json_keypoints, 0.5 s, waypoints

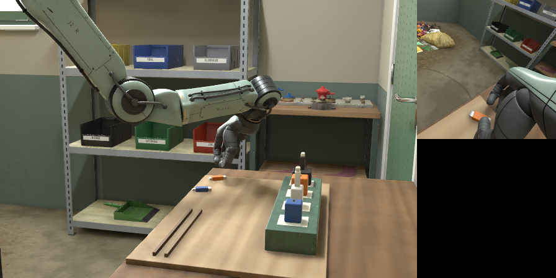R 456 367 849, -24 -12 -96, -39 92 -2, 15, tips 22 32 128, 23 80 131, 8 52 89, -14 49 80. Base. Camera 641 -974 1201, -16 97 -20, 99 16 1
{"arm": {"points": [484.9, 382.3, 964.4, 463.1, 351.2, 849.2, 449.1, 383.8, 848.5], "thumb": [22.5, 31.7, 128.4], "index": [23.1, 80.2, 130.7], "middle": [8.3, 52.2, 89.0], "ring": [-13.6, 48.5, 79.5]}, "base": [0.0, 0.0, 0.000]}

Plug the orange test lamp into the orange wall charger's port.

{"arm": {"points": [478.5, 379.5, 924.8, 457.8, 350.1, 808.9, 442.7, 382.7, 808.9], "index": [23.1, 80.3, 130.6], "middle": [8.3, 52.2, 89.1], "ring": [-13.6, 48.0, 78.7]}, "base": [-0.1, 0.0, 0.000]}
